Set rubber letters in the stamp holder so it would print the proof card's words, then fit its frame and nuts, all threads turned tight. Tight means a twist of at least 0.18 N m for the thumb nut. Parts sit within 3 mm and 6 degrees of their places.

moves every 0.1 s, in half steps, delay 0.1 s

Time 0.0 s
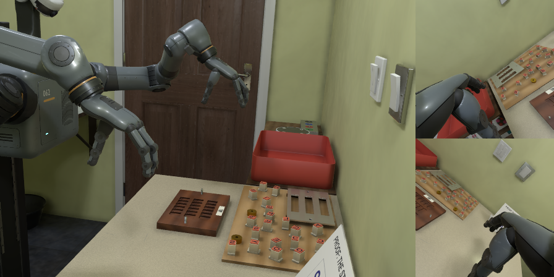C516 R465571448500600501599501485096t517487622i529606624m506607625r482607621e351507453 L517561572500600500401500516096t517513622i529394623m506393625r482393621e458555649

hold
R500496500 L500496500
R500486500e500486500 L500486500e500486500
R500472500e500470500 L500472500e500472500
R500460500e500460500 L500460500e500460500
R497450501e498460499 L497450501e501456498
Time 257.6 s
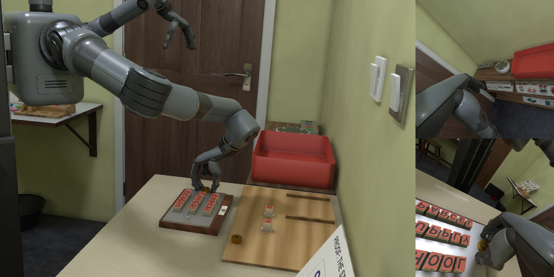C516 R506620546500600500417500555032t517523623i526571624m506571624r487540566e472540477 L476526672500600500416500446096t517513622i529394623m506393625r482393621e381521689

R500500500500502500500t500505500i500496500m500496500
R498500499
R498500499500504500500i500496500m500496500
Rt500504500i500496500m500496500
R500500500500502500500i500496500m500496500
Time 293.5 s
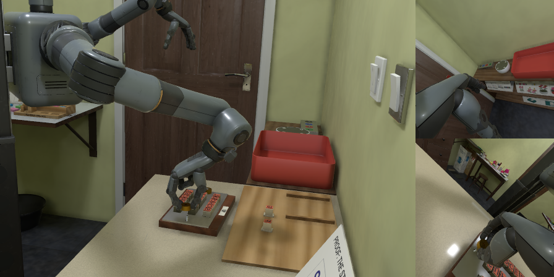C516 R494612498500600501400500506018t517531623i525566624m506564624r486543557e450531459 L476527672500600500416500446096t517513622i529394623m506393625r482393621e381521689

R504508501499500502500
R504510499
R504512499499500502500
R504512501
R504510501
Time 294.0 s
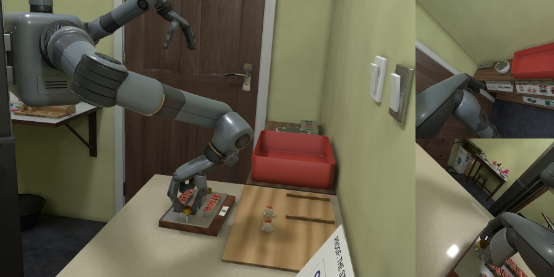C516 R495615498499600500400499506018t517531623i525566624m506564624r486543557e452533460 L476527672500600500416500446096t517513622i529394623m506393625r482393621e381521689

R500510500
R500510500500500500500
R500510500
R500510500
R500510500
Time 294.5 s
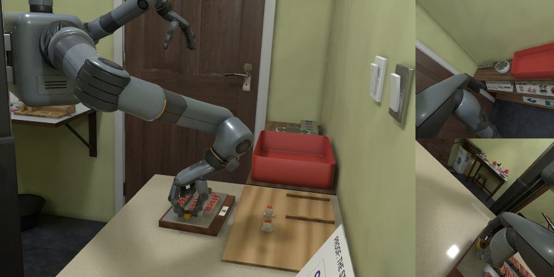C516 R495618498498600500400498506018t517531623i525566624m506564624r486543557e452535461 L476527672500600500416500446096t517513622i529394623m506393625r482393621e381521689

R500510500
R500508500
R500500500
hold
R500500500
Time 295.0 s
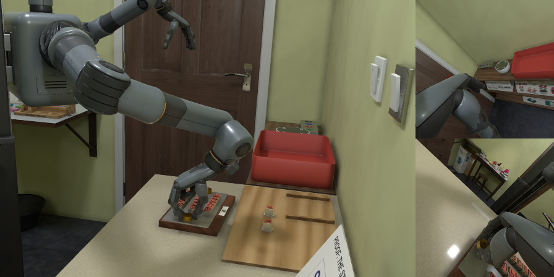C516 R495619498499600500400499506018t516531623i525566624m506564624r486543557e452536461 L476527672500600500416500446096t517513622i529394623m506393625r482393621e381521689

hold
hold
hold
R498502499499548497500
R498502499499594497500t501511497
R498502499501604498500
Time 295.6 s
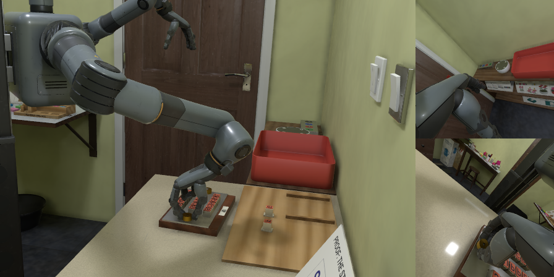C516 R495619498500600500408500540018t516531623i525566624m506564624r486543557e448536458 L476527672500600500416500446096t517513622i529394623m506393625r482393621e381521689

R498502499501598498500t501510497i500497499
R498502499501592498500
R498502499500590500500e426502480
R497502501500588500500m500493498
R497502501501588498500e422496487
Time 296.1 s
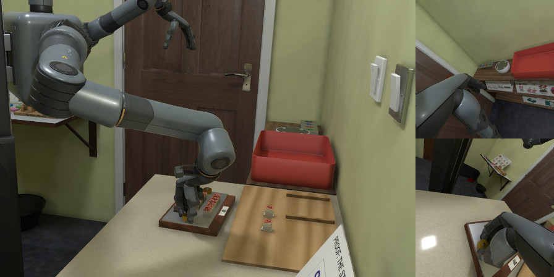C516 R495619498500600499472501596018t517530623i525565624m506563624r486543557e429537453 L476527672500600500416500446096t517513622i529394623m506393625r482393621e381521689

R498502499503584499500e420502493
R497502501503578499500e409534506
R497502501500574500500e401564522
R497502501500572500500e404572536
R497504501500572500500e416560540
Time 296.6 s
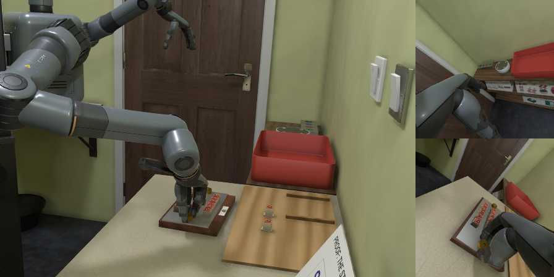C516 R495619498500600500543500590018t517530623i525565624m506564624r486543557e405547456 L476526672500600500416500446096t517513622i529394623m506393625r482393621e381521689

R497504501498574499500
R497502501498574499500e434540542
R497502501500568500500t500507499i500498500m500494498
R499502502501544498500t500502500i500499500m500498500
R499502502500518500500t500499500i500501500m500501500
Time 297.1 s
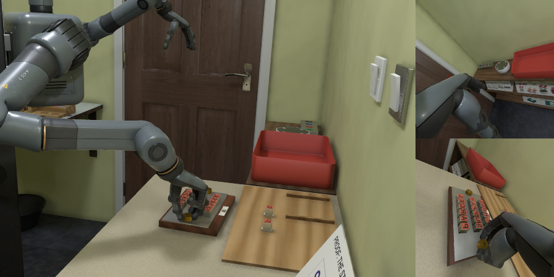C516 R494619498500600500587500550019t516529623i525566624m506564625r486543557e389558466 L476527672500600500416500446096t517513622i529394623m506393625r482393621e381521689

R497504501500504500500t500499500
R500504500500492500500t500498500i500502500m500502500
R500502500500466500500t500498500i500503500m500502500
R501500498499440502500t500496500i500504500m500504500e544474465
R501500498499428502500i500502500e552484472
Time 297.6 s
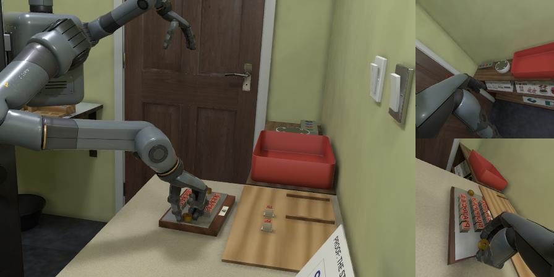C516 R494620498500600500574501568026t516526623i526569624m506568625r486543557e393555462 L476526672500600500416500446096t517513622i529394623m506393625r482393621e381521689

R502498501500426500500i500499500
R503498499500428500500t501498500i500500501m500502500r500499505
R503498499500428500500t501498500m500502500
R502498501502426501500i500502501r500499505
R499500502501422503500t500498500i500501500m500503500r500499504
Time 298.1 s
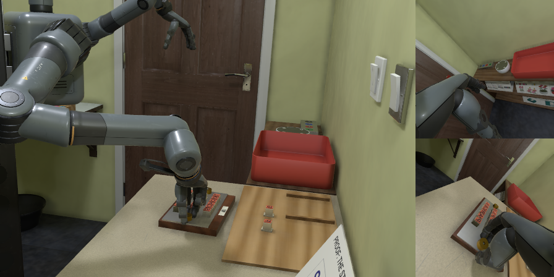C516 R495619497500600500513500599030t517523623i526571625m506568624r487541562e411551456 L476526672500600500416500446096t517513622i529394623m506393625r482393621e381521689

R499500502499418502500m500505501
R501500503500414500500m500506501
R501500504500412500500m500506501
R501500503497412501500m500505501e585474505
R502500501497408501500m500501500r500500501
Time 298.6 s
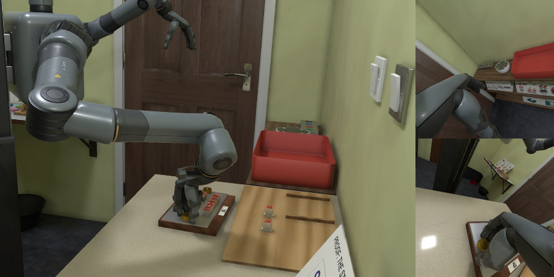C516 R495619498500600501437500577034t517522623i526571625m506574625r487541564e433547457 L476527672500600500416500446096t517513622i529394623m506393625r482393621e381521689

R502500501497406501500i500501500m500498500r500500502
R502500501498402499500e567474515
R502498501498404499500e570444512
R500498500499440502500
R498498499500480500500e516482503
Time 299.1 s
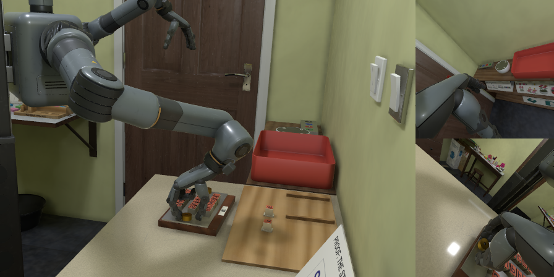C516 R495619498500600500400500507034t517522623i526572625m506572625r487541566e451538460 L476527672500600500416500446096t517513622i529394623m506393625r482393621e381521689

R498500499
hold
hold
hold
R497502503499502502500t500504501i500495500m500495500
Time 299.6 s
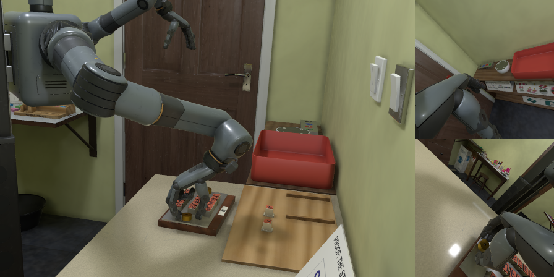C516 R495619498500600500400500506034t517522623i526572625m506572625r487541566e451537460 L476527672500600500416500446096t517513622i529394623m506393625r482393621e381521689

R494504504
R495502502502504501500t500504500i500495500m500495500
Rt500505500i500495500m500495500
R501500498500504500500t500505500i500495500m500495500
R500500500500510500500t500502500i500495500m500495500
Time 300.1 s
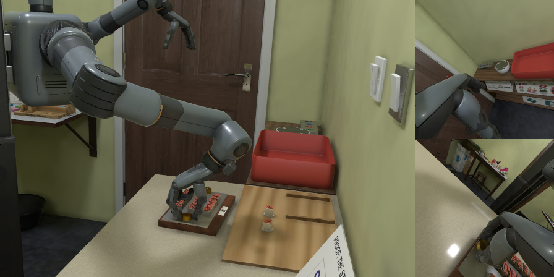C516 R494620498499600500400499509021t517527624i525565625m506565625r487541566e450538460 L476527672500600500416500446096t517513622i529394623m506393625r482393621e381521689

R500500500500544500500t500502499i500499499m500499499
R500500500500582500500t501507498i500497499m500497498
R500500500501596498500t501512497i500495498m500495498r500500497
R500500500500594500500t502514496i499493498m500494498
R499500502500590500500r500500497e437500480
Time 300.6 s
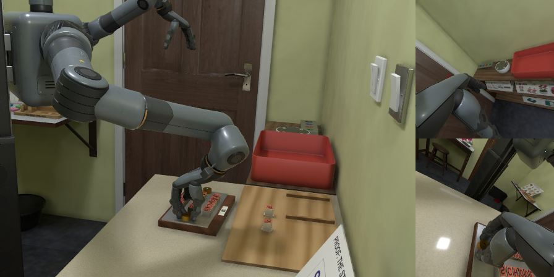C516 R494620499499600500429500570018t516529623i525564624m506563624r487541564e439540456 L476526672500600500416500446096t517513622i529394623m506393625r482393621e381521689

R499500502500588500500i499493498r500500497
R499500502500586500500t502512497
R499500502501584498500r500500497
R501500503501582498500
R501502503500578500500r500501497e428506500
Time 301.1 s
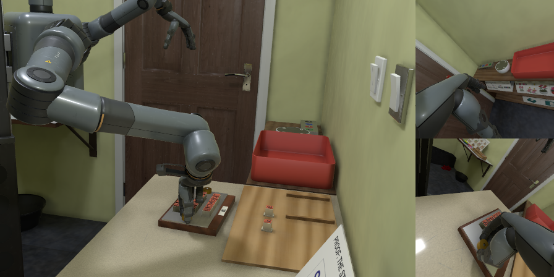C516 R494620498500600500503500600018t516529623i525564624m506562624r487541560e419540452 L476526672500600500416500446096t517513622i529394623m506393625r482393621e381521689

R501502503500574500500e419532514
R501502503500572500500e410562532
R501502503500570500500r500501498e419560537
R501502503498570499500
R501502503498572499500e440538538
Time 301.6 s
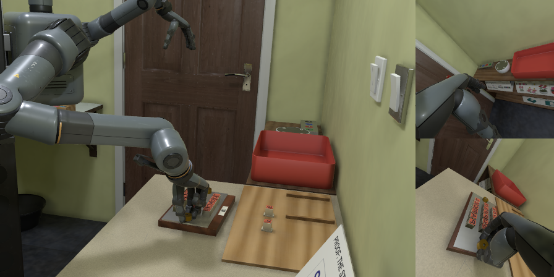C516 R495620498499600500566501575018t516529623i525563624m506562624r486542557e398551459 L476526672500600500416500446096t517513622i529394623m506393625r482393621e381521689

R503502503500568500500t501510498i500495499m500497499
R503500503501542498500t500503500i500498500m500499500
R501502503500512500500t500499500i500501500m500501500r500500501
R502502501500472500500i500502500m500501500
R500500500500442500500t501499500i500503500m500502500e545466463
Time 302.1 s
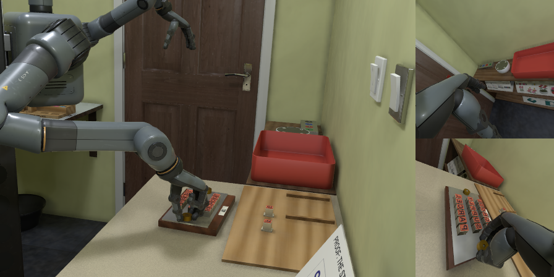C516 R495619499500600500582500558021t516526624i525564624m506563624r486542557e392555463 L476526672500600500416500446096t517513622i529394623m506393625r482393621e381521689

R500500500499430502500t501499500i500503500m500503500e552484474
R500500500500426500500t500496499i500505500m500507500r500499501
R500498500500426500500t500496499i500505500r500499505
R500498500502428501500t500498500r500498506
R500498500501424503500m500502500r500499506
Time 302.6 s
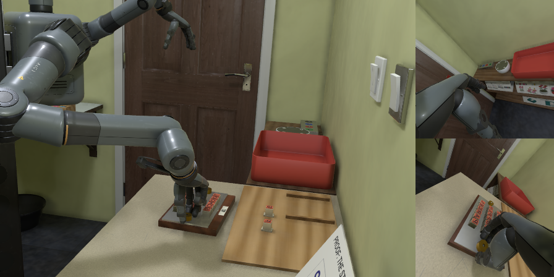C516 R495619499500600500528500596031t517522623i526570624m506569624r487541561e408551457 L476527672500600500416500446096t517513622i529394623m506393625r482393621e381521689

R497500501499420502500r500499505
R498500499500418500500m500503501
R498500499500414500500
R498500499499410502500
R499500497497410501500e583476506
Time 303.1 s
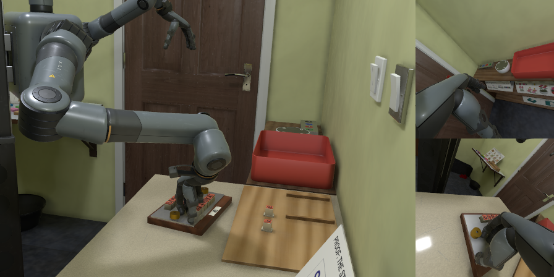C516 R495619499500600501450499587032t517522624i526571625m506570625r487540566e430549457 L476527672500600500416500446096t517513622i529394623m506393625r482393621e381521689

R499500497498408499500m500503501
R498498499500406500500
R499498497500402500500e567474515
R501500498498406499500m500499500e564454512
R503500499500442500500m500499499
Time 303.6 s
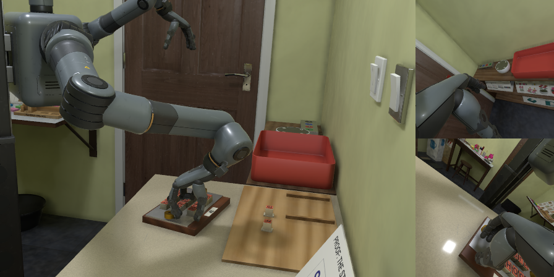C516 R495619499500600500401500515032t517522624i526570624m506572625r487540566e449540460 L476527672500600500416500446096t517513622i529394623m506393625r482393621e381521689

R499502497500480500500m500499499
R499502497
hold
hold
R500494500
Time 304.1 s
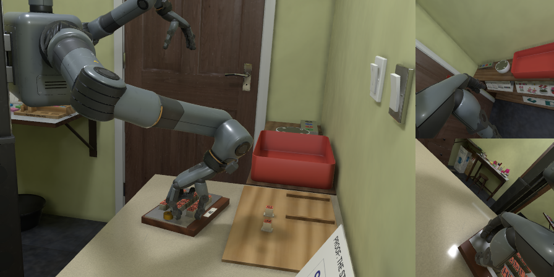C516 R495619498499600500400499506032t517522624i526571624m506570624r487540566e450539460 L476527672500600500416500446096t517513622i529394623m506393625r482393621e381521689

R500486500m500502501
R499482502m500501501e505480498
R491482501i500501500e504470495
R454490505e473464480
R419498507499500497500
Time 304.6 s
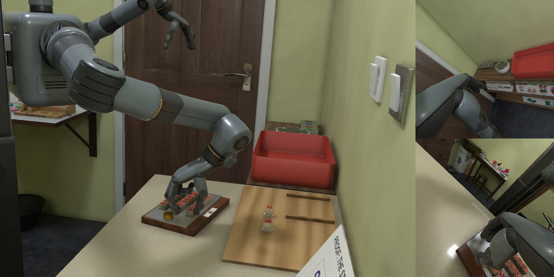C516 R491615499500600500400500506033t517522624i526571624m506572625r487540566e448533458 L477527672499600500416499446096t517513622i529394623m506393625r482393621e381521689

R437504505
R476508502
R500512500
R504516499
R502516501
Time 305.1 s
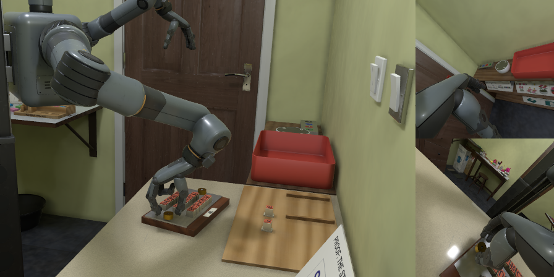C516 R483617499501600500400501506033t517522624i526572624m506572625r487540566e444531456 L476527672500600500416500446096t517513622i529394623m506393625r482393621e381521689

R498514499
R498508499
Rt500504500i500498500m500496500
Rt500506500i500496500m500494500
R502500501500502500500i500496500m500494500
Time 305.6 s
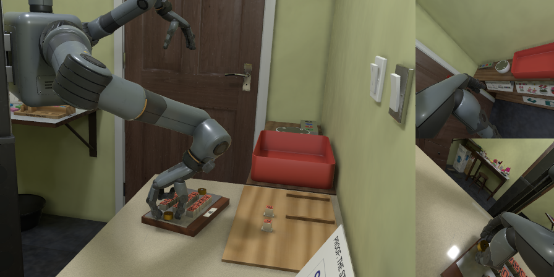C516 R483620499501600500400501506027t517525624i526570624m506568625r487540566e444533456 L476527672500600500416500446096t517513622i529394623m506393625r482393621e381521689

R500500500500504500500t500505500i500496500m500494500
R500500500500504500500t500505500i500496500m500494500
Rt500500499i500496500m500499499
R500502500500510500500t500500499i500496500m500500499
R500502500500548500500i500495500
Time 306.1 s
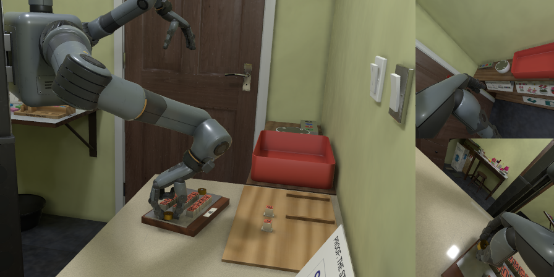C516 R483620499500600499401501511021t516527624i525564625m506565625r487540566e443533456 L476527672500600500416500446096t517513622i529394623m506393625r482393621e381521689

R500500500503586499500t501504499i500500499m500497499
R502502501503600499500t501509499i500498499m500494499r500500499
R502502501503600499500t501514497i500496498m500492497r500500497e424514486
R503502503501600498500i500494498m500492497
R503502503500598500500r500500497
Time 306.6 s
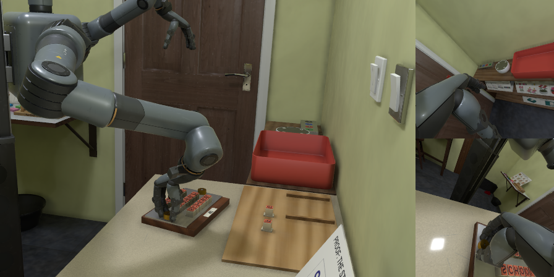C516 R483620499500600500446501584018t517530623i525564624m506564625r487540564e424537452 L476526672500600500416500446096t517513622i529394623m506393625r482393621e381521689

R504502501503600499500r500500497e390540510
R504502501501602498500r500500497e370580537
R504502501501604498500r500500497e365594563
R504502501501600498500e382578575
R503502503500596500500m500493498r500501497e400568585
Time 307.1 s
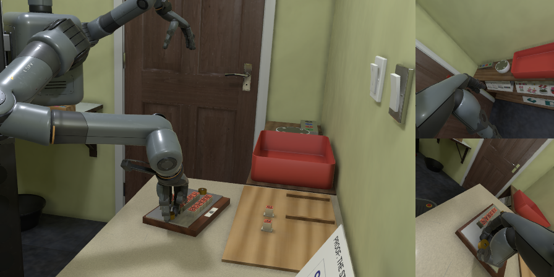C516 R483620499501600500538499592018t516530623i525564624m506564625r487540560e392555463 L476526672500600500416500446096t517513622i529394623m506393625r482393621e381521689

R503502503500586500500t501509498i500495499m500495498r500501498e420554582
R504502501500554500500t500503500i500499500m500498500r500500501
R502502501500514500500t500500499i500501500m500501500
R500502500498464499500t500499500i500502500m500501500
R500500500497424501500t500499500i500503500m500502500e566474441
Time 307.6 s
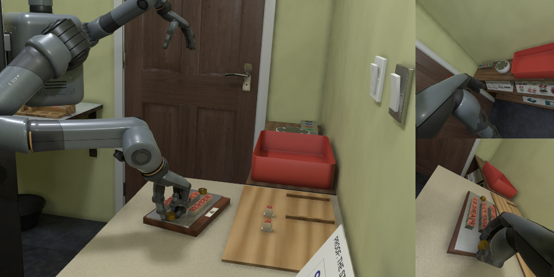C516 R484620499501600500564500577021t516527623i525565624m506565625r487540560e383560471 L476526672500600500416500446096t517513622i529394623m506393625r482393621e381521689

R501500498499402502500t500498500i500503500m500503500
R500500500501394503500t500496500i500505500m500506500r500500501
R499500502499390502500i500504500m500508500r500500504
R499498502499390502500t501497500i500504500m500509500r500500505
R497498501499392502500m500508501r500500505
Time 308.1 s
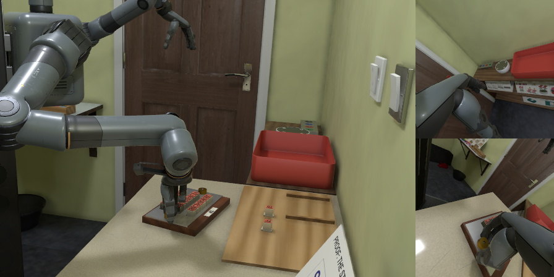C516 R484620499501600500472500596031t516523624i526571624m506570624r487540563e410554458 L476526672500600500416500446096t517513622i529394623m506393625r482393621e381521689

R500500500497394501500i500500501m500505501
R501500498497394501500m500499500
R503498499497392501500i500499500m500497500r500500501e598452494
R503498499497390501500e602424494
R501498498497394501500e587428501
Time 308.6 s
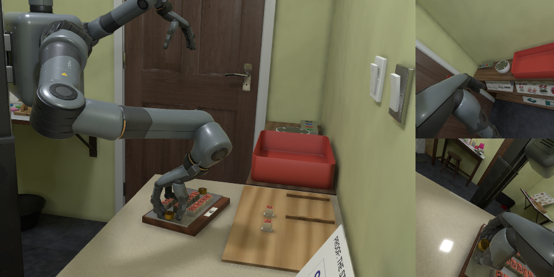C516 R484620499501600500403501525032t517523624i526571625m506572625r487540567e437543456 L476526672500600500416500446096t517513622i529394623m506393625r482393621e381521689

R500498500499434502500
hold
hold
R501502498501500498500
R500502500
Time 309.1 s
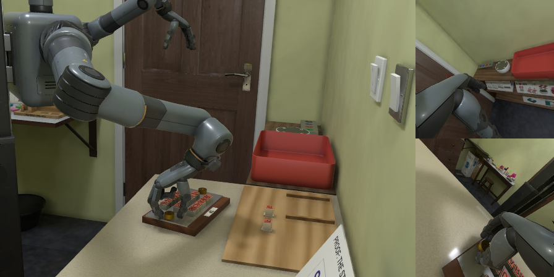C516 R484620499501600500400501495032t517523624i526571625m506571625r487540567e443538457 L476526672500600500416500446096t517513622i529394623m506393625r482393621e381521689

hold
Rt500502500i500498500m500497500
R499500504501502503500t500505500i500496500m500495500
R495500509501504503500i500496500m500495500
Rt500504500i500496500m500495500
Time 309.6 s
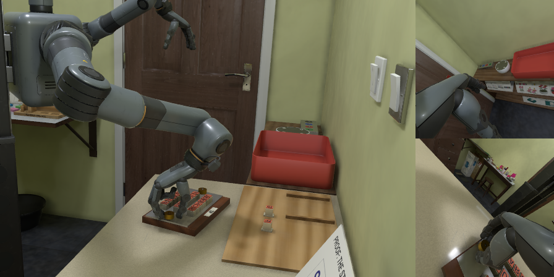C516 R483620500500600500400500497025t517526624i525568625m506567625r487540567e443539457 L476527672500600500416500446096t517513622i529394623m506393625r482393621e381521689

R497500501500502500500t500504500i500496500m500495500
R500500500500504500500t500499500i500496500m500495500
R500500500500512500500i500495500m500499500
R502500501500548500500i500498500
R502500501501590498500t500507499m500497499r500500499
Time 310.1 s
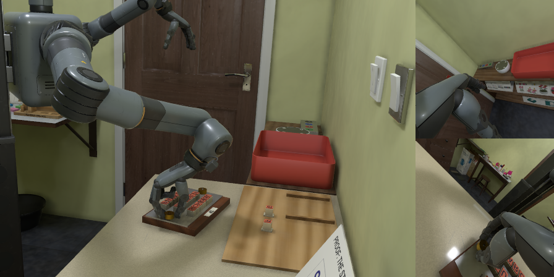C516 R483620500500600500401500514022t517526624i525564625m506564625r487540567e441540457 L476527672500600500416500446096t517513622i529394623m506393625r482393621e381521689

R504500501501606498500t501511498i500496499m500494498r500500497
R504500501500606500500t501515497i500494498m500492497
R504502501500604500500t501512497i499493498r500500497
R504502501501602498500r500500497e410514498
R504502501501602498500r500500497
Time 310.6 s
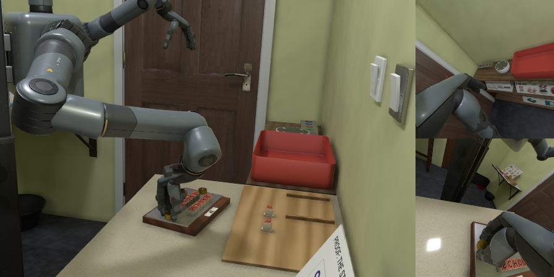C516 R484620500500600500459500591018t517529624i525564625m506563625r487540563e418546454 L476526672500600500416500446096t517513622i529394623m506393625r482393621e381521689

R502502501500602500500r500500497
R502502501500600500500e395526526
R502502501501598498500r500501497e388554553
R502502501501596498500e391574580
R502502501500588500500t501509497i500495498m500496498e410566585
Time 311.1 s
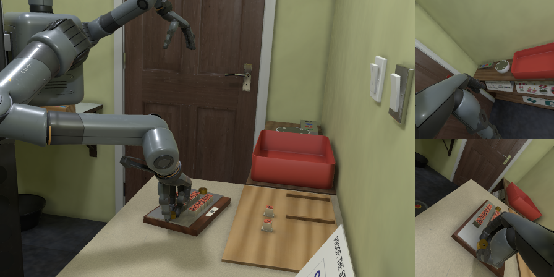C516 R484619500500600500551500586018t517529624i525564625m506562625r487541558e389556465 L476526672500600500416500446096t517513622i529394623m506393625r482393621e381521689

R502502501500554500500t500503499i500498499m500498499r500499501
R502502501500514500500t500499500i500501500m500501500r500499502
R502500501500464500500i500502500
R502500501500424500500t500499500i500503500m500502500e567480449
R502498501500406500500t500498500i500503500m500503500
